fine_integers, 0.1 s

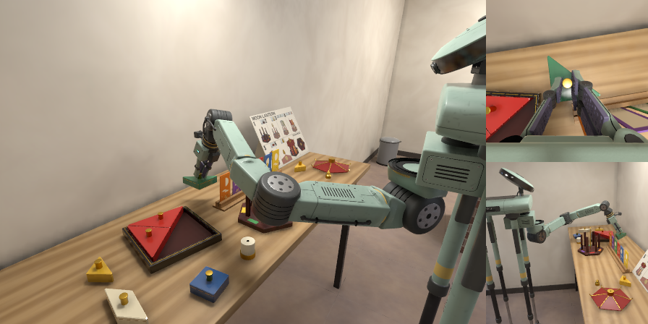R 898 55 132, 49 -11 -86, -23 -97 -1, 15. Base. Camera 230 751 517, 53 -78 -34, -83 -56 0
89777,5459,13223,29630,-3480,7999,1547,0,0,0

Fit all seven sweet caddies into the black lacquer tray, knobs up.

87884,9219,13308,30397,13,8190,924,-7,-1,-1
